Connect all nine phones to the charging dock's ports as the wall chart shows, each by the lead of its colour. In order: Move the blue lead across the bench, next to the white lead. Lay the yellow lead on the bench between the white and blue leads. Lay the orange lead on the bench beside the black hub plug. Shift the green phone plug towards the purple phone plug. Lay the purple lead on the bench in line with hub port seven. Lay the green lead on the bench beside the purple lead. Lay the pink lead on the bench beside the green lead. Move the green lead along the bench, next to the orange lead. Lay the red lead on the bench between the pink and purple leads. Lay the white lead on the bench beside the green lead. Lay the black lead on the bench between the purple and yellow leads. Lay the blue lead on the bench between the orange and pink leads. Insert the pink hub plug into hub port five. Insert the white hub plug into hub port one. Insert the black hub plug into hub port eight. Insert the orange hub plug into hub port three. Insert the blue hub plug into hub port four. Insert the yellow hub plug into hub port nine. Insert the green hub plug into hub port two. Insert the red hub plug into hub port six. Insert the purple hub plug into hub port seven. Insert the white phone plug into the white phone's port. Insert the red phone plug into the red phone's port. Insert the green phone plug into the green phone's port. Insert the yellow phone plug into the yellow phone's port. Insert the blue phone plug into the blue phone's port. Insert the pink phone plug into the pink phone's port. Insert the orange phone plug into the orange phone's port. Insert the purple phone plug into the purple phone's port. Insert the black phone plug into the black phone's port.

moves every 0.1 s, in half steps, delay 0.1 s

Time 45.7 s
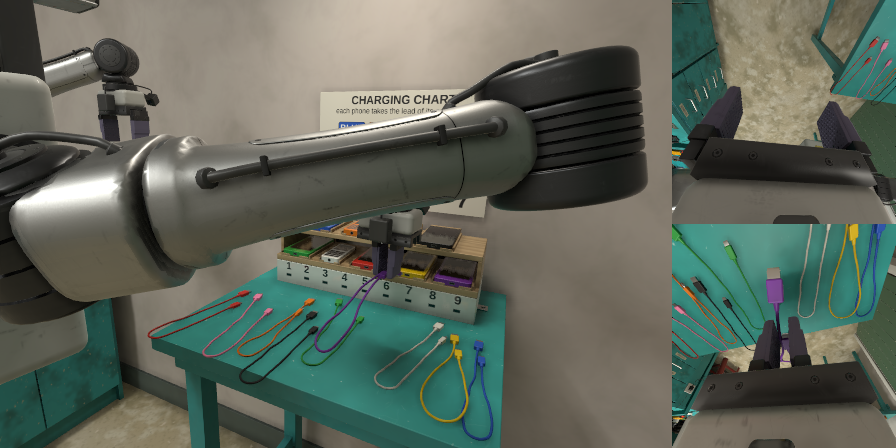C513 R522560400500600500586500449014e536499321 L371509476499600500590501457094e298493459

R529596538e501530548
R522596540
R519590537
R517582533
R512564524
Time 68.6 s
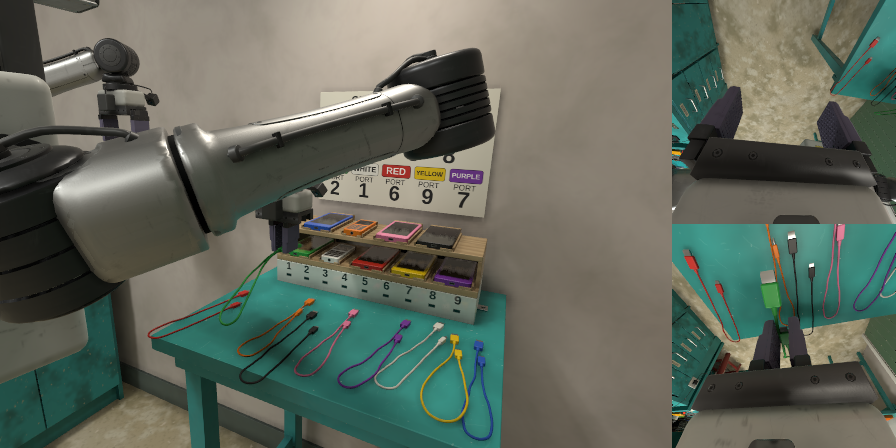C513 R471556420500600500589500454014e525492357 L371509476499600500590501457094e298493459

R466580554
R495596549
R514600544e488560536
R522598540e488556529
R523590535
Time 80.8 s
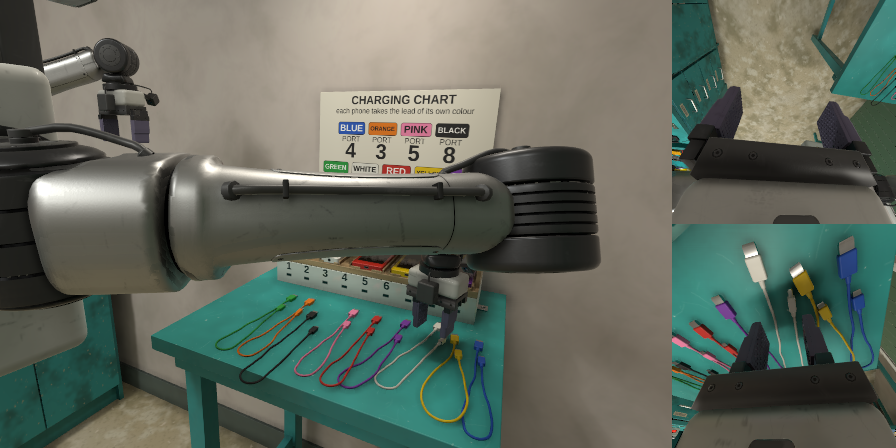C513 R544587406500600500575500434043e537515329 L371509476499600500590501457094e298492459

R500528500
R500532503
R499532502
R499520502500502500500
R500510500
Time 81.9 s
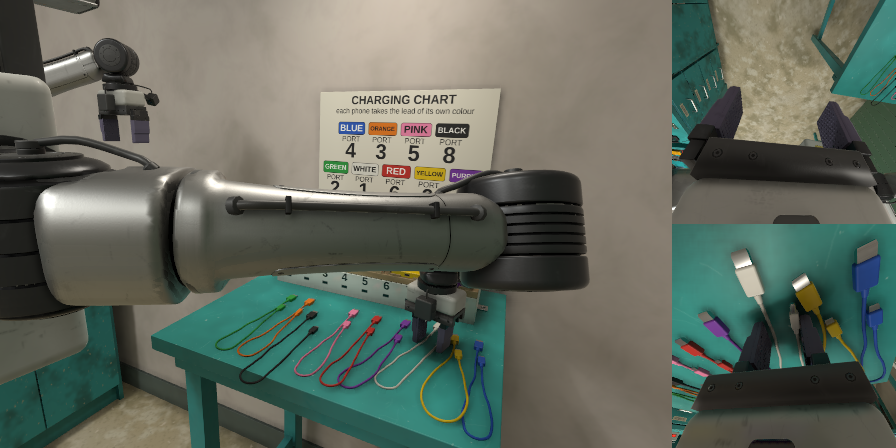C513 R544595406500600500575500434033e537520330 L371509476499600500590501457094e298493459

hold
hold
hold
hold
hold
hold
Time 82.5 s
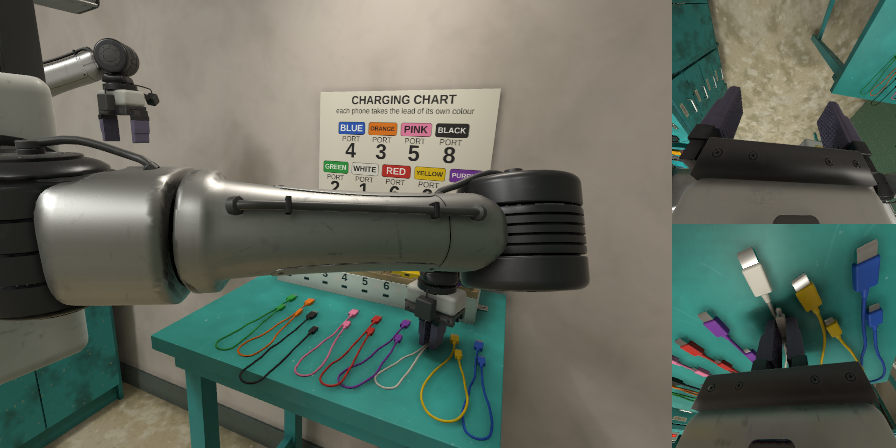C513 R544595406500600500575500434010e537520330 L371509476499600500590501457094e298493459

R500500500500500500510
hold
hold
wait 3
R500496500
R500490500
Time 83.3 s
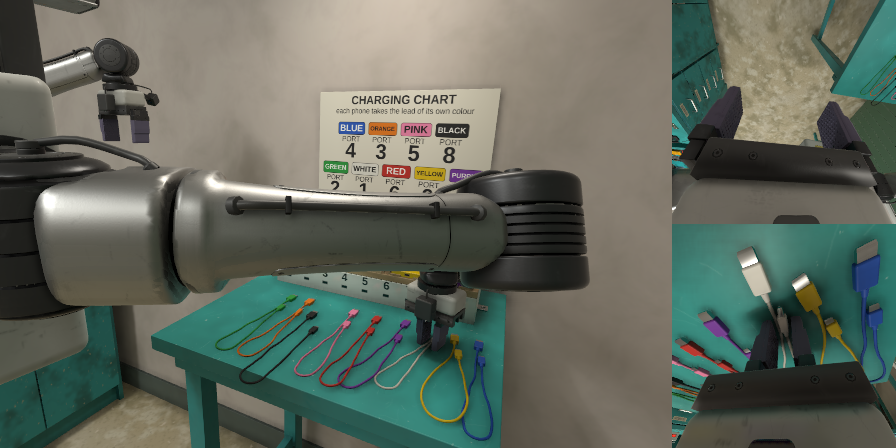C513 R544595406500600500575500434020e537520330 L371509476499600500590501457094e298493459

R500480500
R500468500
R500466500
R500474500
R500484500
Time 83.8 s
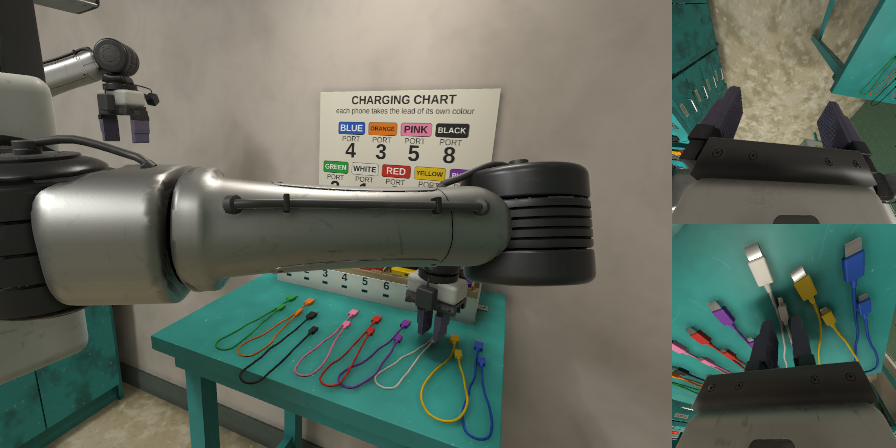C513 R544589406500600500575500434020e537518329 L371509476499600500590501457094e298493459

hold
hold
hold
R502500497500500500514
R506500495
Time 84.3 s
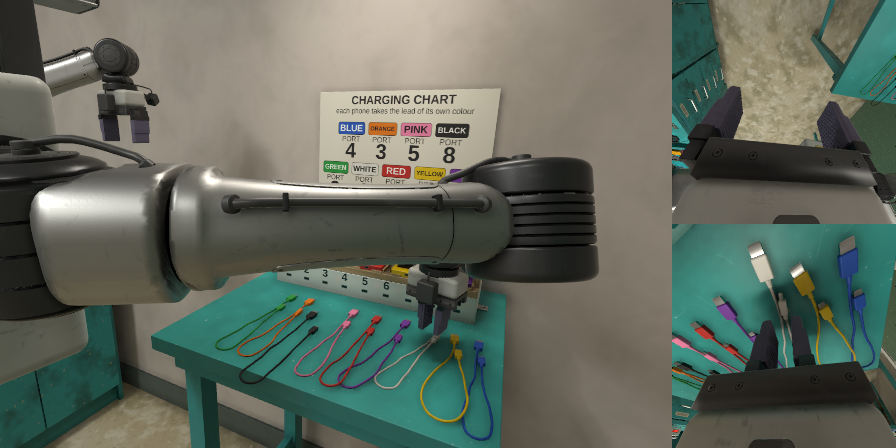C513 R544587406500600500575500434020e537517329 L371509476499600500590501457094e298493459

hold
hold
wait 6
R500500500500500500488
hold
hold
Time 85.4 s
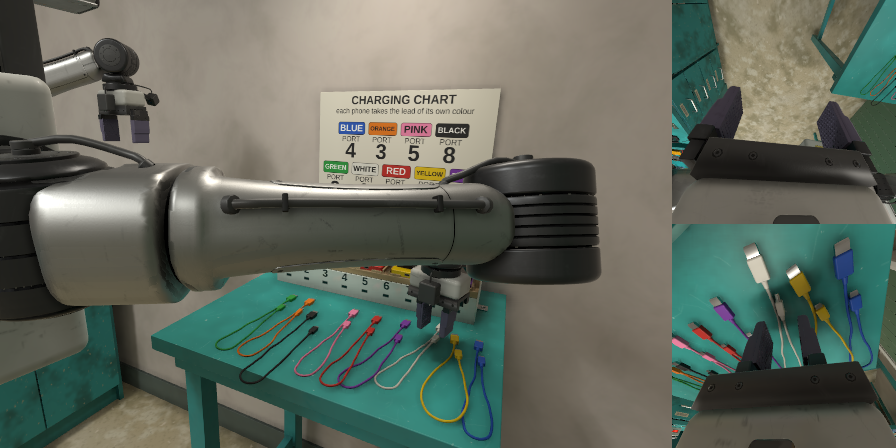C513 R545587406500600500575500434034e538517328 L371509476499600500590501457094e298493459

hold
hold
hold
R500504503
R504510508
R506518515500498500500
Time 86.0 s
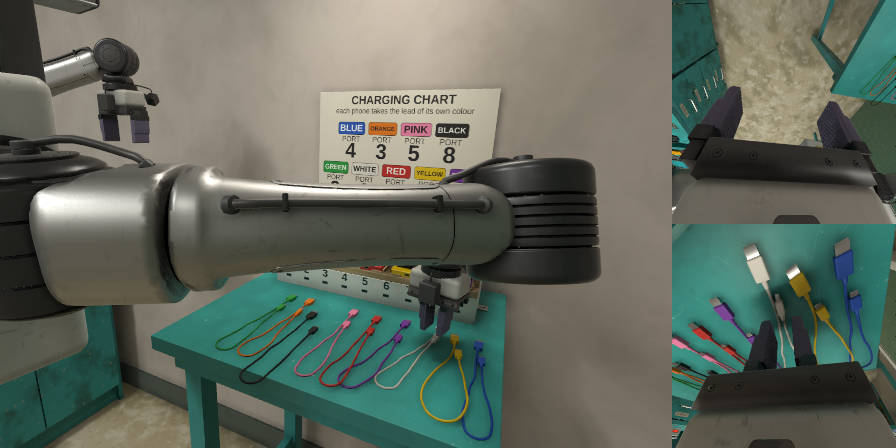C513 R545587406500600500575500434022e538517328 L371509476499600500590501457094e298493459

R507528520e497508528
R505532519
R503528510500498500500
R500518503
R501508498
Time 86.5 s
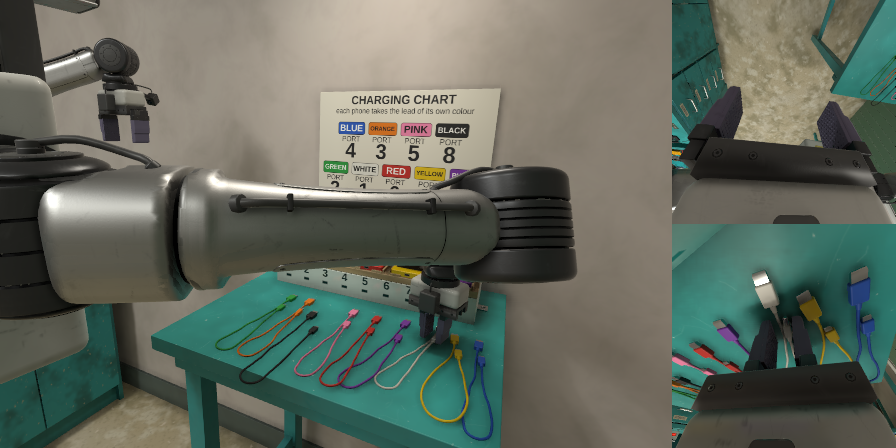C513 R547594410500600500576500435022e537520334 L371509476499600500590501457094e298493459

hold
hold
R500500500500500500488
hold
hold
hold
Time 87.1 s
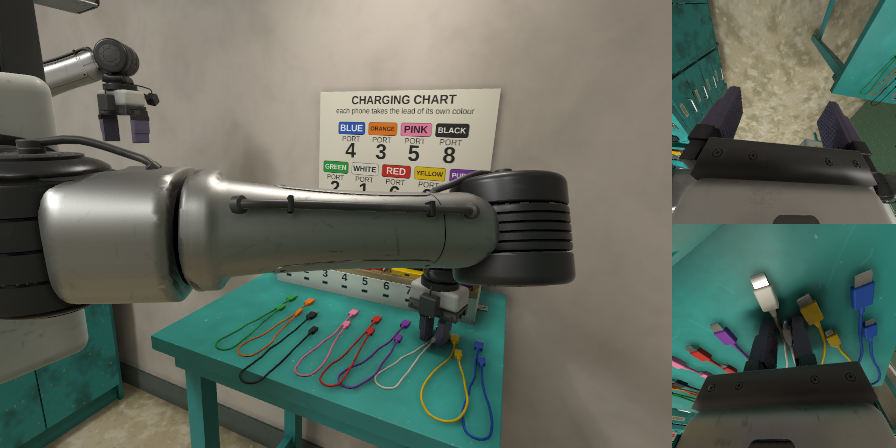C513 R547595410500600500576500435017e537521334 L371509476499600500590501457094e298493459

hold
hold
hold
hold
R500488500
R498472499
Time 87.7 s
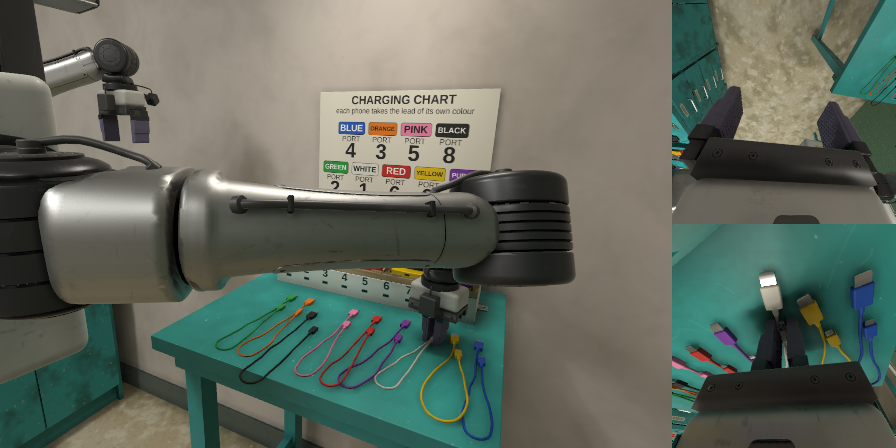C513 R547595410500600500576500435010e537521334 L371509476499600500590501457094e298493459

R495446494
R490424487
R483408479e504458462
R478402476500500500500e502452458
R470400477e500454464
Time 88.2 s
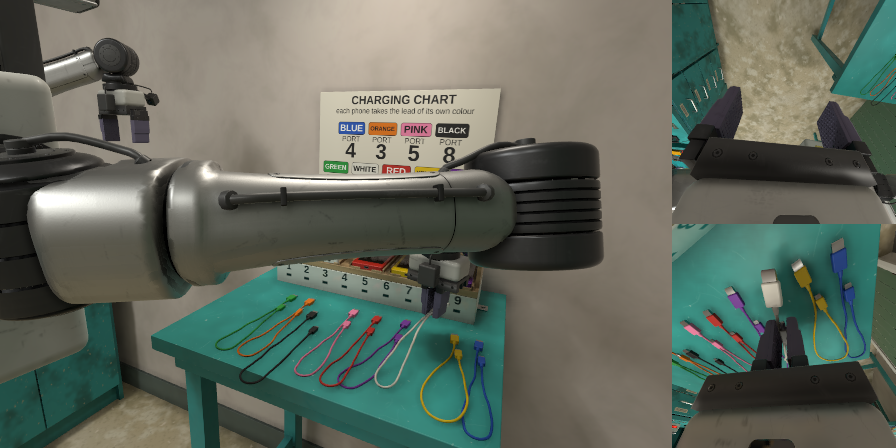C513 R544577406500600500576500435010e537514328 L371509476499600500590501457094e298493459

R457404480e498460470
R439418491499496502500
R420434502500492500500
R405458515500490500500
R399480523499490502500
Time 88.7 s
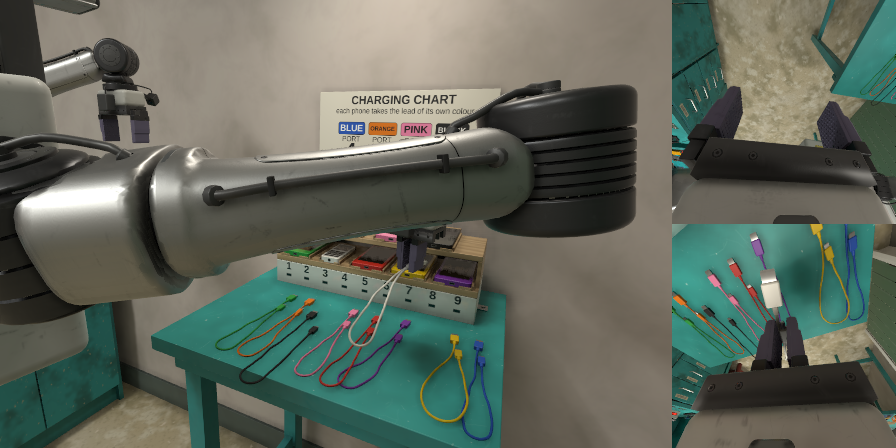C513 R528555404501600501578500438010e537504322 L371509476499600500590501457094e298493459

R396492531499492502500e490480556
R396498531500492500500e489480557
R394500533500490500500e486482565
R396502531499490502500
R394500533499492502500
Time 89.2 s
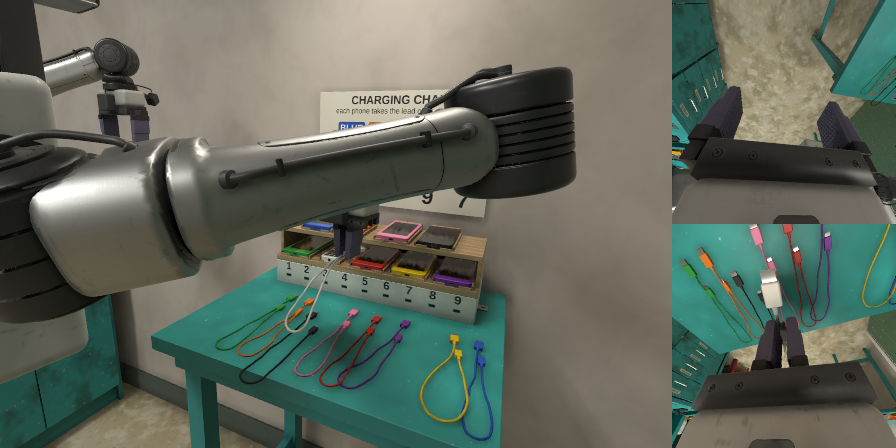C513 R501554412501600500583499445010e534499336 L371509476499600500590501457094e298493459

R396498531500492500500
R396498531502492501500e466482577
R396500531502492501500
R397500532500490500500
R396504534499490502500
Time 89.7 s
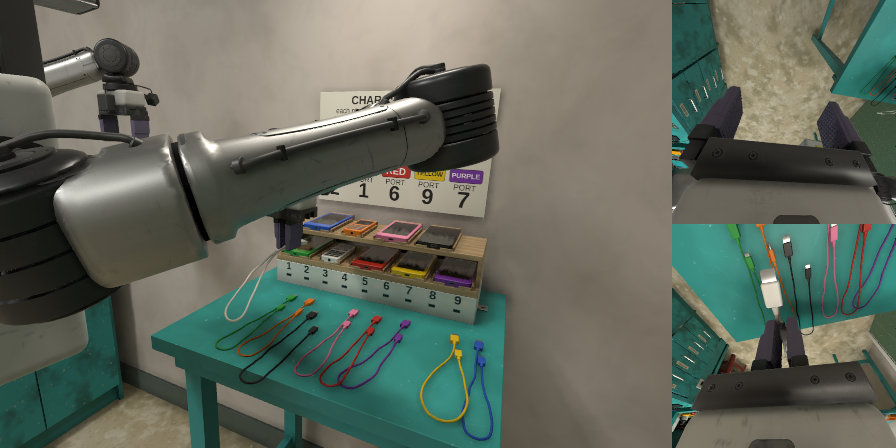C513 R473554420501600500587500451010e526495356 L371509476499600500590501457094e298493459

R404518540
R418538545
R446564547e457530566
R476584547
R506596545
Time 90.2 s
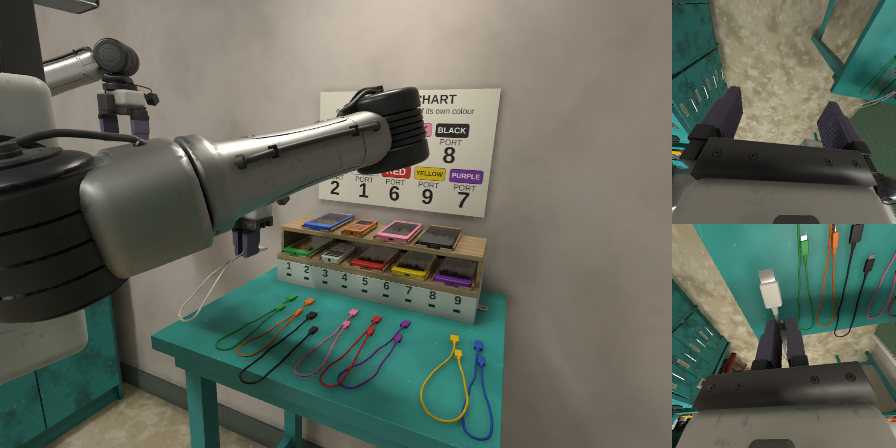C513 R452564431500600499589500454010e513499378 L371509476499600500590501457094e298493459

R518598542
R522594537
R520586533e488548516
R517568523
R512548514
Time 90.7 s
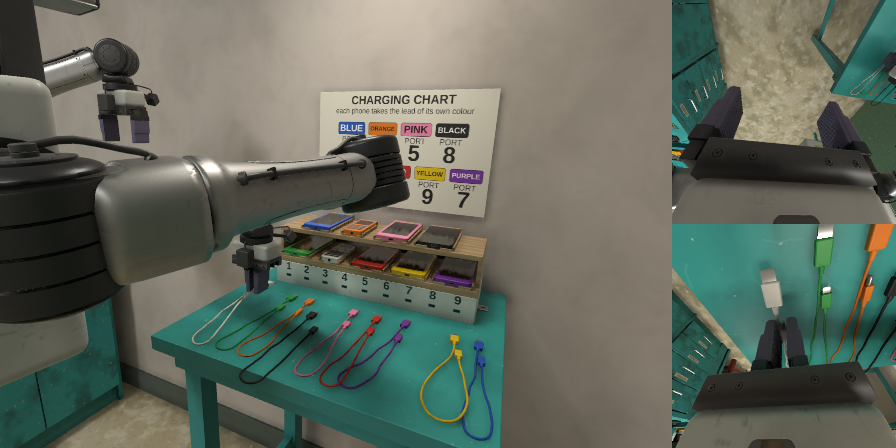C513 R456588441500600499589500454010e509514385 L371509476499600500590501457094e298494459

R508532506
R503526502
hold
R500504500
R500500500
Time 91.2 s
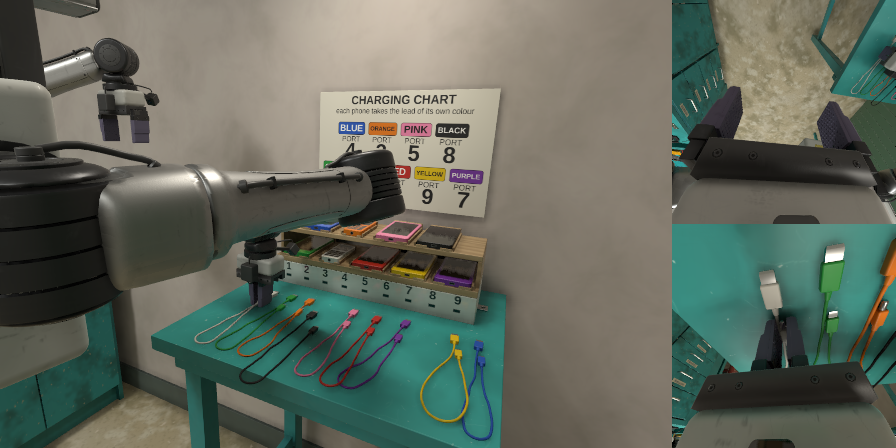C513 R457595443500600500589500454010e508519386 L371509476499600500590501457094e298494459

hold
R500500500500500500510
hold
hold
hold
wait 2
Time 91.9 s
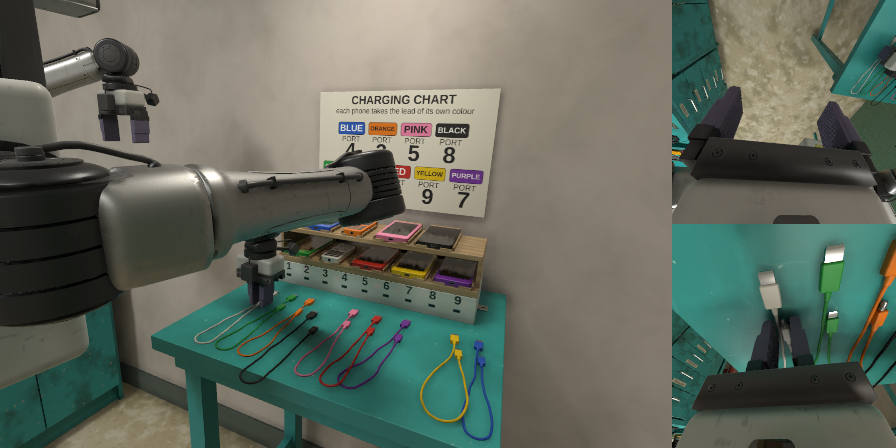C513 R457595443500600500589500454020e508520386 L371509476499600500590501457094e298494459

hold
hold
R500488500500500500531
R502474497
R514458488500498500500
R529448475
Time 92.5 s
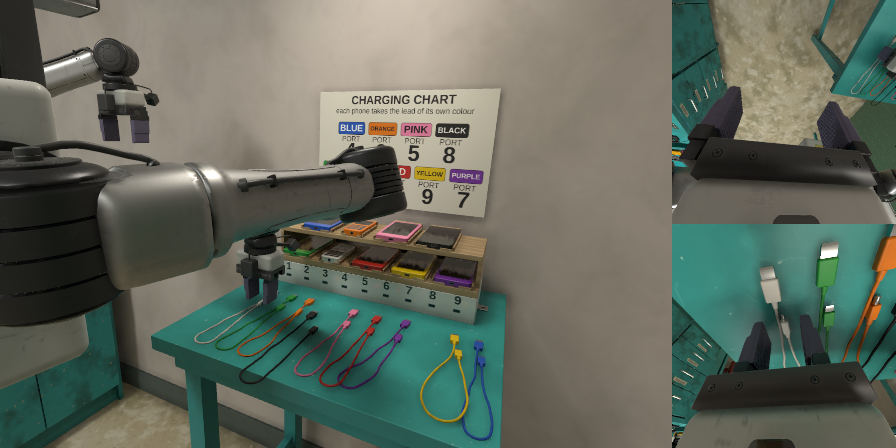C513 R457591442500600500589500454043e509518385 L371509476499600500590501457094e298494459

R552460455500496500500
R569480437e559478429
R578496428500496500500e559484419
R578502428500496500500e555492419
R570508435e547500422
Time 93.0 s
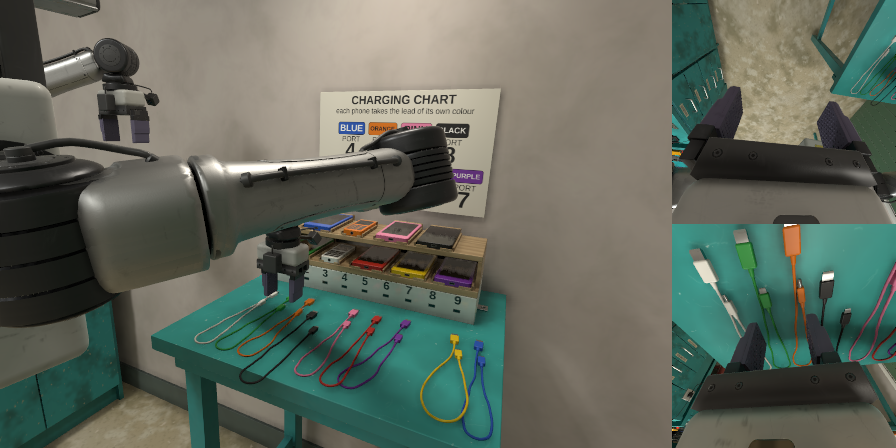C513 R473584428500600500590500457051e521511370 L371509476499600500590501457094e298494459

R561510446500498500500
R542518462
R525512477
R510508490
hold
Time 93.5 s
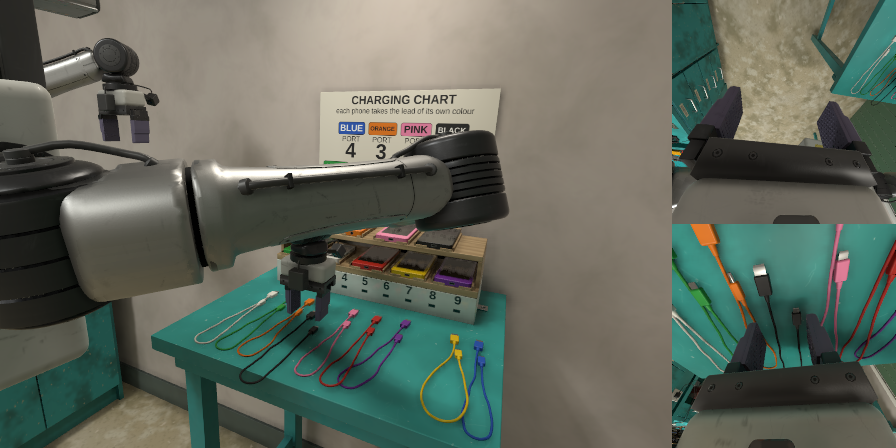C513 R485587417500600500591501458051e530513355 L371509476499600500590501457094e298494459

hold
hold
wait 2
R502508501
R502516501500502500500
R502528501500506500500
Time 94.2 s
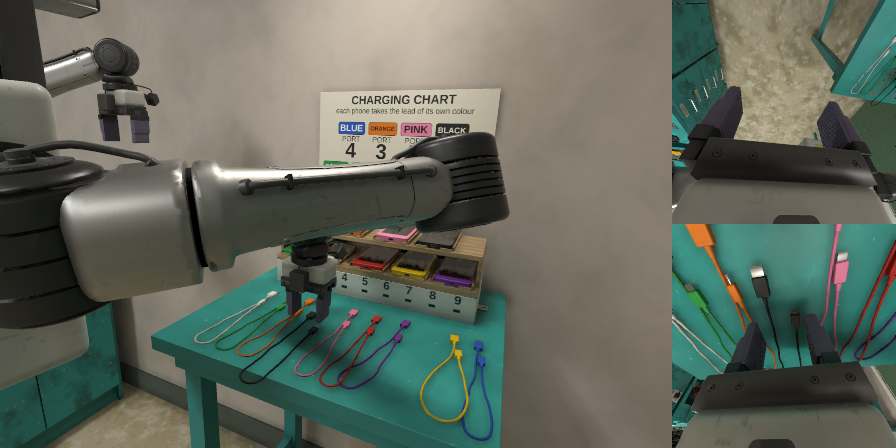C513 R486588417500600500591500458051e530513354 L371509476499600500590501457094e298494459

R500534503500508500500
R500530503500508500500
R500522500
hold
hold
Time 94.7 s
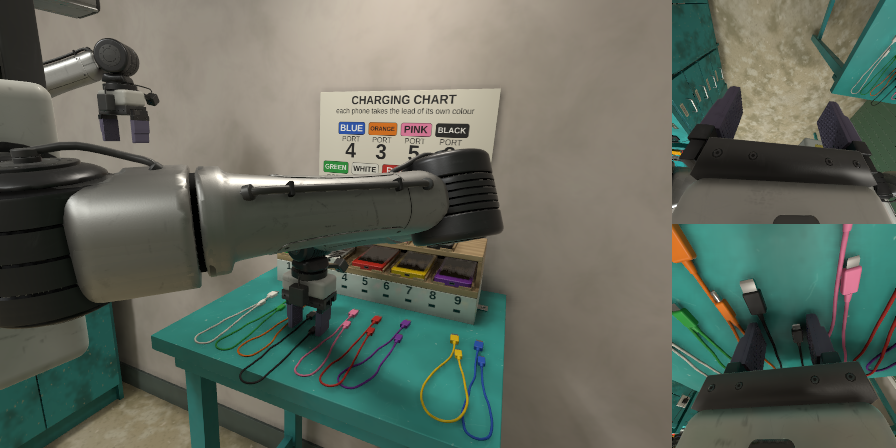C513 R486595417500600500588500453051e530517356 L371509476499600500590501457094e298494459

R500500500500502500461
hold
hold
hold
hold
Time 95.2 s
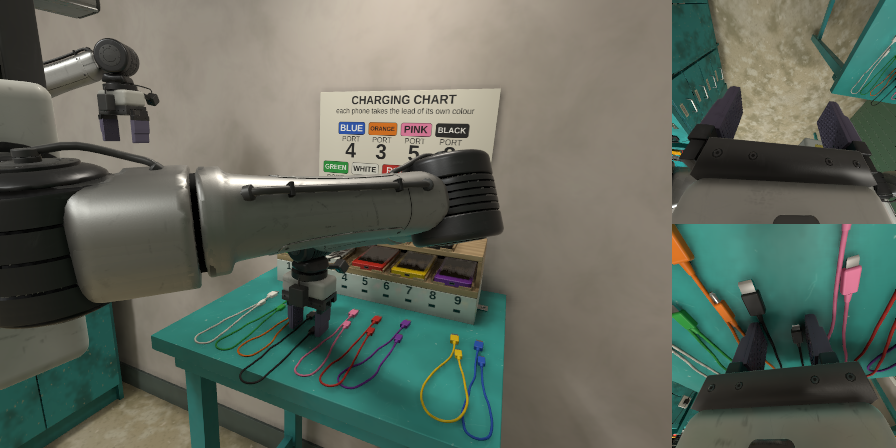C513 R486595417500600500588500452044e530518356 L371509476499600500590501457094e298494459

hold
hold
hold
hold
hold
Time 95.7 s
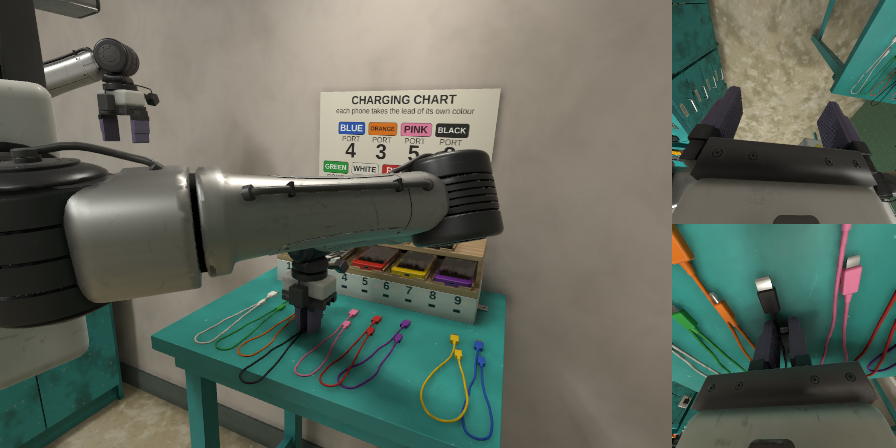C513 R486595417500600500588500452014e530518356 L371509476499600500590501457094e298494459

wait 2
R500488500
R498470499e501476496
R494442491e502460491
R491418483
R488400476
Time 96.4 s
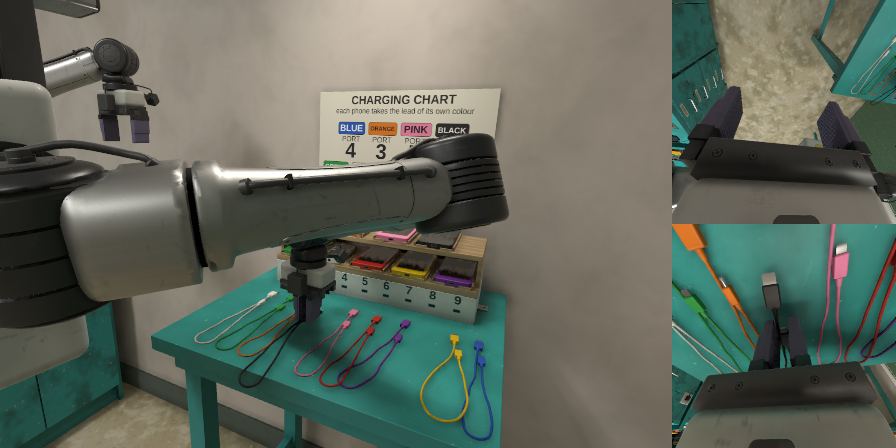C513 R485586416500600500588500452014e530513355 L371508476499600500590501457094e298494459

R487398467
R496394462
R513400460498498499500e508444440
R544418456
R575442454499498502500
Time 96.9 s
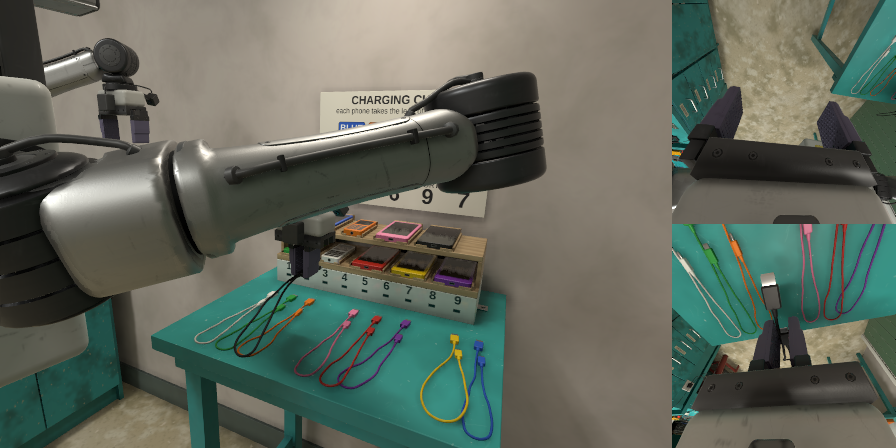C513 R485560407501600500588500453014e532499343 L371509476499600500590501457094e298494459

R596468457499498502500
R605488462
R608496464498498499500e511516420
R610502466e506516429
R610514471500498500500e504520442
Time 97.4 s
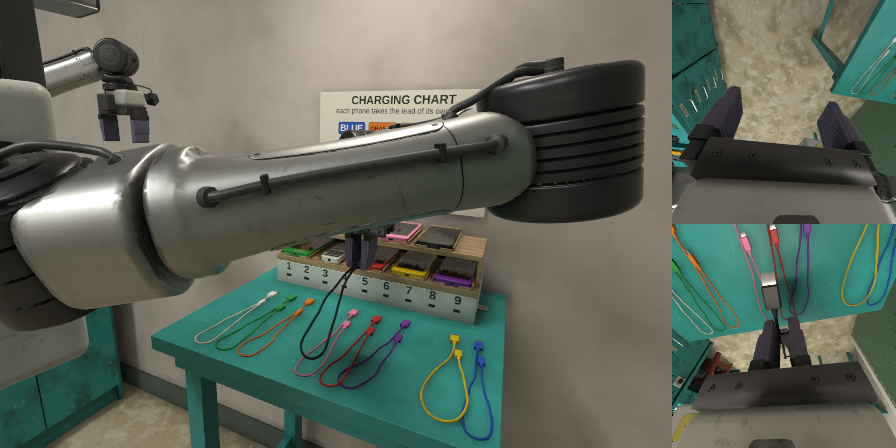C513 R511553396500600500589500455014e536500320 L371509476499600500590501457094e298494459

R606530480e503524460
R590554498
R571578516
R549596535
R531602542
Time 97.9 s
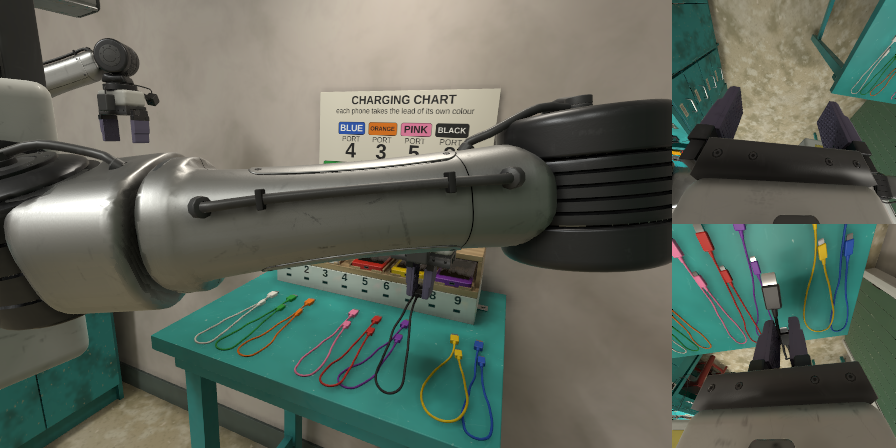C513 R535567395499600500589501455014e537507313 L371509476499600500590501457094e298494459

R522602544e501530561
R518594539
R512574530
R507556518
R501540508
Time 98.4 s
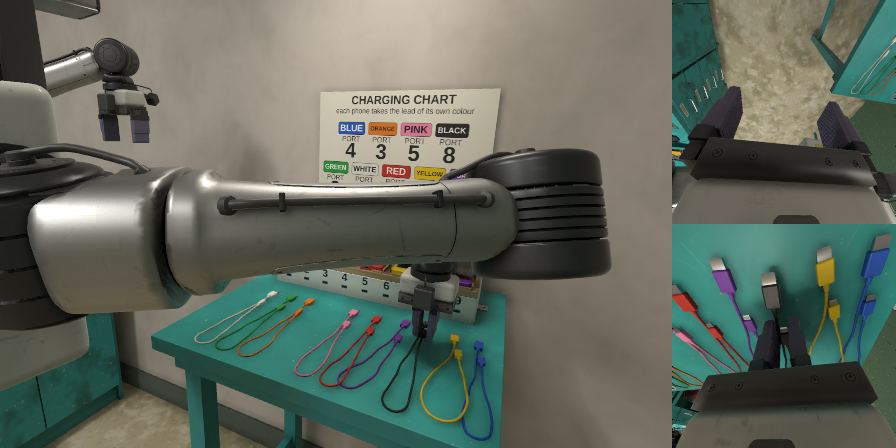C513 R540590404499600500589500455014e538516326 L371509476499600500590501457094e298494459

R500528503
R500514503
R500504503
hold
hold
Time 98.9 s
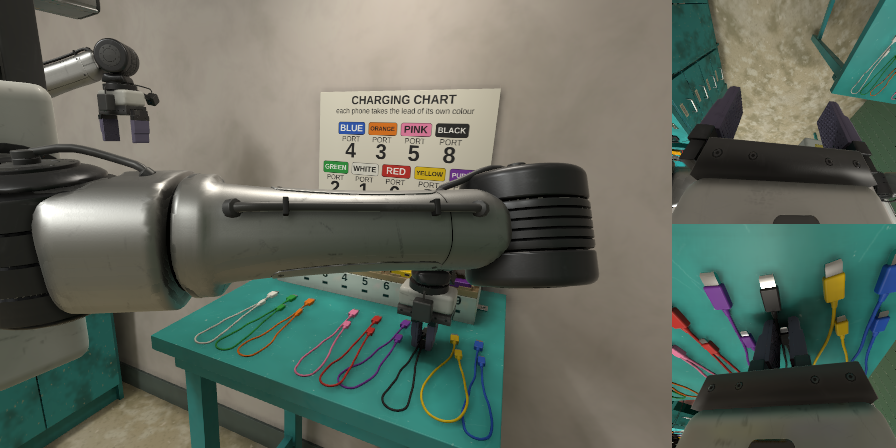C513 R540595405500600500589500455014e537519329 L371509476499600500590501457094e298494459

R498500499500498500510
hold
R500500500
hold
hold
hold
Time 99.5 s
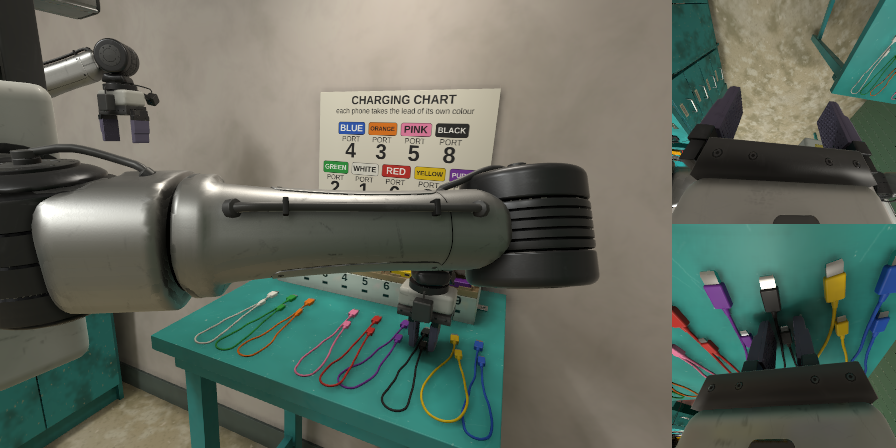C513 R540595405500600500590500456024e537519329 L371509476499600500590501457094e298494459

R500490500e500488500 Le496492499
R503476500
R515458494500498500503
R529450485500494500500
R556458473500490500500
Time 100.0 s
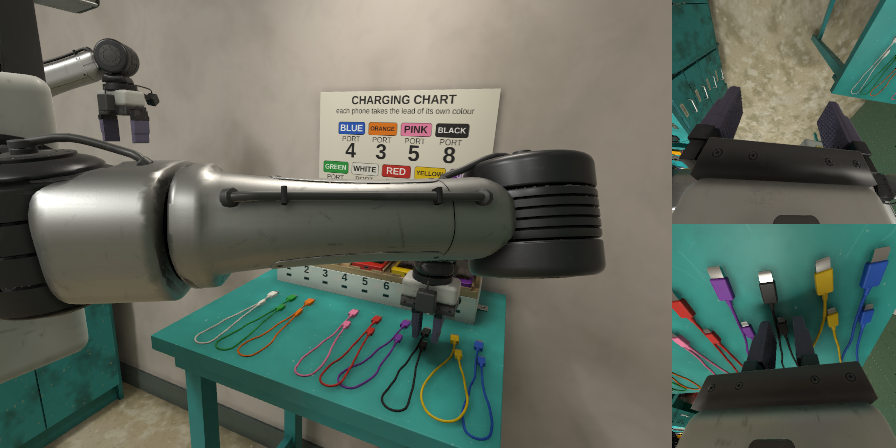C513 R542588404500600500590500457024e538516328 L371509476499600500590501457094e298493459

R578482461500488500500
R582500459500490500500e502504474
R570510465498490499500e501504483
R548514477e500506493
R528514486e500506497
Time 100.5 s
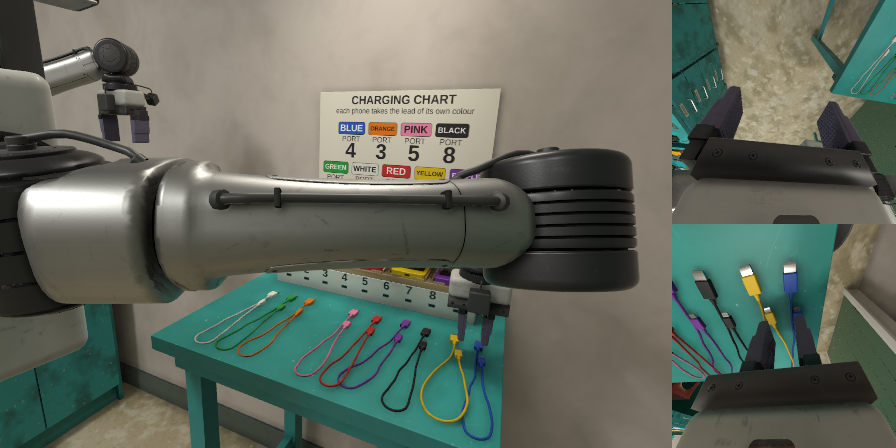C513 R560586395500600500594500466027e538515320 L371509476499600500590501457094e298493459

R512508494
hold
hold
hold
hold
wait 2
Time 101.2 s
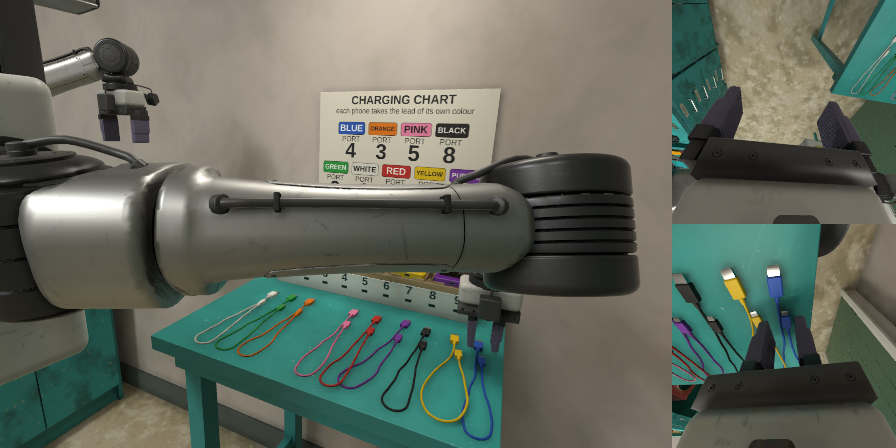C513 R563587394500600500594500466027e538516320 L371509476499600500590501457094e298493459

R500506500
R498516499
R498528499500502500500
R498534499
R498530499500502500500
R500522500
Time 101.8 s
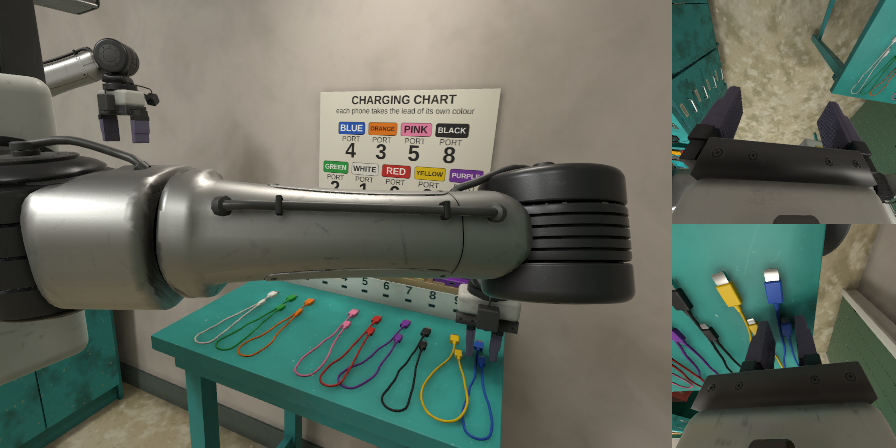C513 R563592394500600500594500465027e538518321 L371509476499600500590501457094e298493459

hold
R500502500
R500500500502502501485
hold
R500500500500500500500
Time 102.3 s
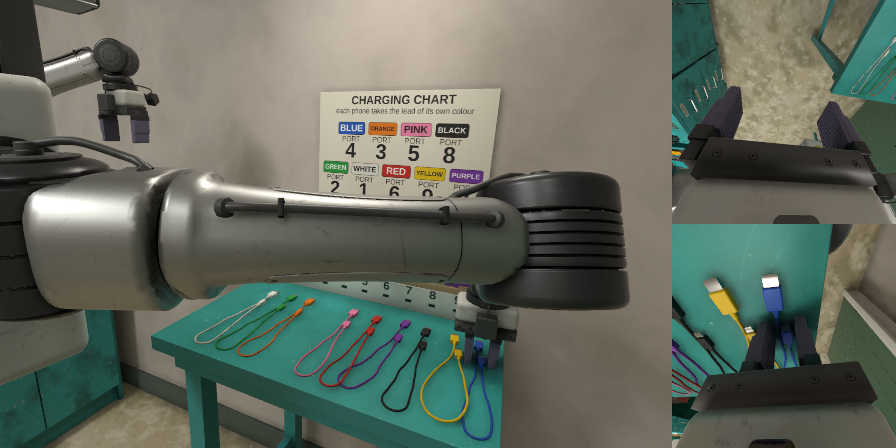C513 R562595394500600500593500464027e538520321 L371509476499600500590501457094e298493459

hold
hold
hold
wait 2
R500488500
R500470497
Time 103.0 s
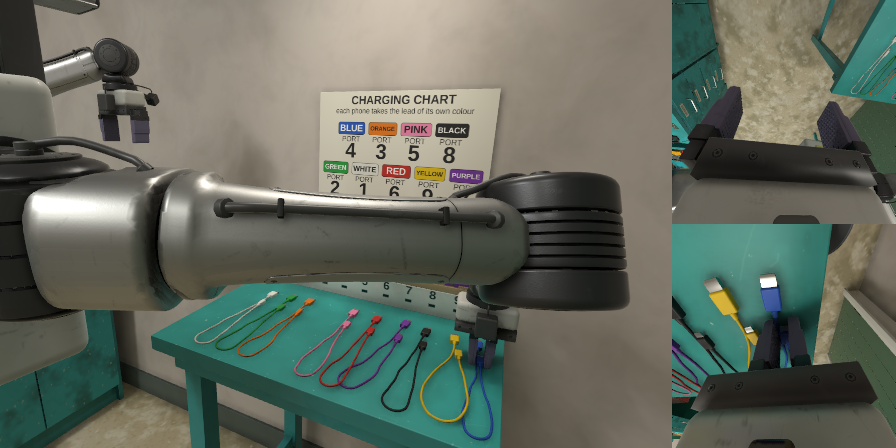C513 R562595394500600500593500464014e538520321 L371509476499600500590501457094e298493459

R497442490
R495418481e500462467
R491402473
R486396469
R475396471
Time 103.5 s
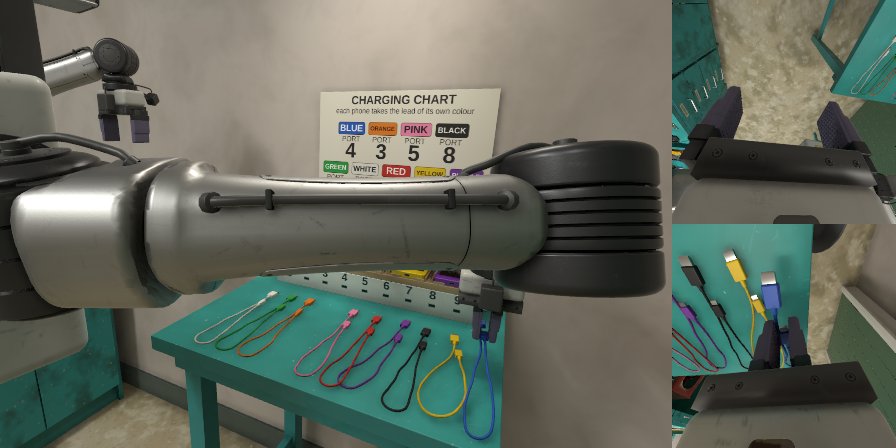C513 R561578390500600500593500464014e538513314 L371509476499600500590501457094e298493459

R459400478500502500500
R435420496500504500500e494470478
R415442513500506500500
R400468529
R392486538499504502500
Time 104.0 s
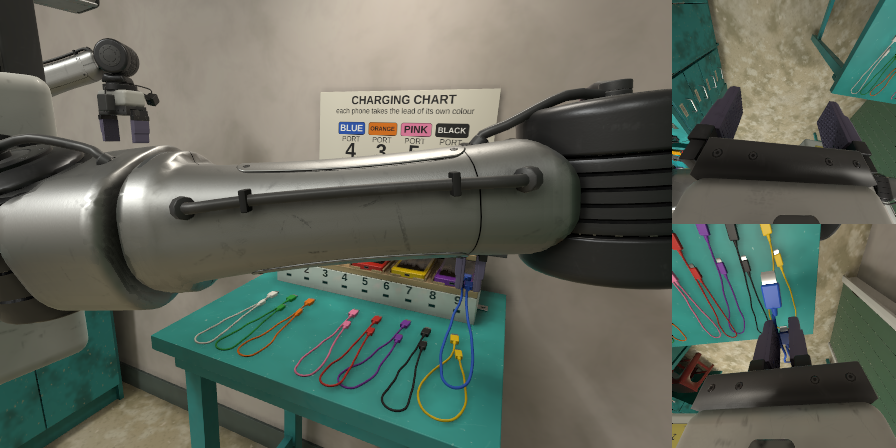C513 R548556387501600501592500462014e537505306 L371509476499600500590501457094e298493459

R392496543499506502500
R393500544e499480557
R393500544499504502500e497476563
R394500543499504502500e495480569
R393500544502504501500e491480574
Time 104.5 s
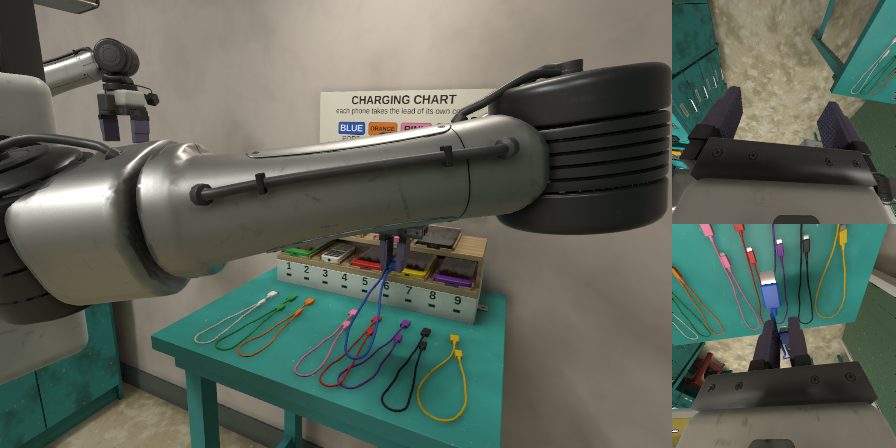C513 R520554397501600500591499458014e537501318 L371509476499600500590501457094e298493459

R395502545502504501500
R401512547500504500500
R410528552499504502500
R435556556e480516588
R465578556e483530575
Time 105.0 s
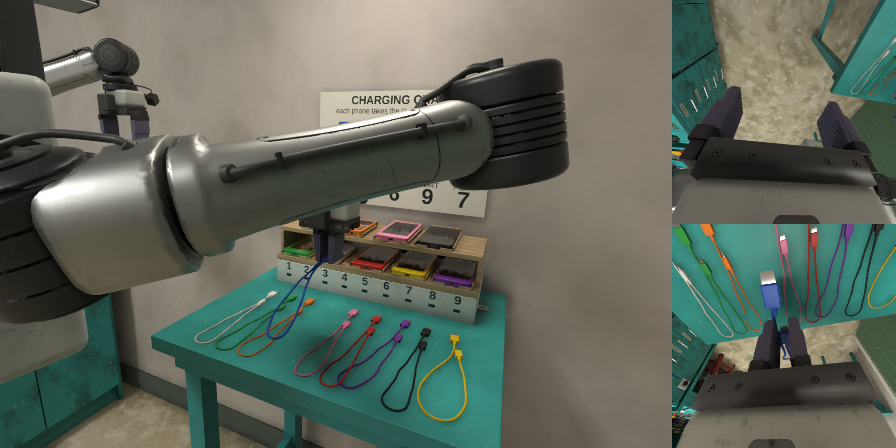C513 R493556410501600499589499454014e533498340 L371509476499600500590501457094e298493459

R494594551e487546560
R513600545e490554546
R524600541e491556538
R523594535e491552531
R518574526
